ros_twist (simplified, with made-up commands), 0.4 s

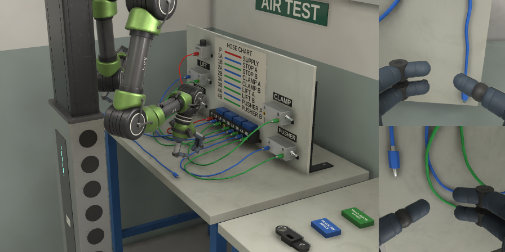R 269 -118 944, 35 10 -93, 92 15 36, 24, tips 0 -22 130, 12 20 130, -12 20 130. L 254 579 944, 15 5 -99, -98 17 -14, 24, tips 0 21 129, 12 -20 131, -12 -20 130. Base. Camera -635 -1806 1776, 44 83 -35, 88 -47 -1

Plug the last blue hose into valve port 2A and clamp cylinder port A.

right_twist: {linear: {x: -0.080, y: 0.078, z: -0.028}, angular: {x: -0.11, y: 0.25, z: -0.34}}
right_gripper: {position: 0.024}
right_thumb: {thumb_x: 0.000, thumb_y: 0.000, thumb_z: 0.000}
right_index: {index_x: 0.000, index_y: 0.000, index_z: 0.000}
right_middle: {middle_x: 0.000, middle_y: 0.000, middle_z: 0.000}
left_twist: {linear: {x: -0.057, y: 0.182, z: -0.028}, angular: {x: 0.02, y: 0.00, z: 0.32}}
left_gripper: {position: 0.025}
left_thumb: {thumb_x: 0.000, thumb_y: 0.000, thumb_z: 0.000}
left_index: {index_x: 0.000, index_y: 0.000, index_z: 0.000}
left_middle: {middle_x: 0.000, middle_y: 0.000, middle_z: 0.000}
cmd_vel: {linear: {x: 0.000, y: 0.000}, angular: {z: 0.000}}
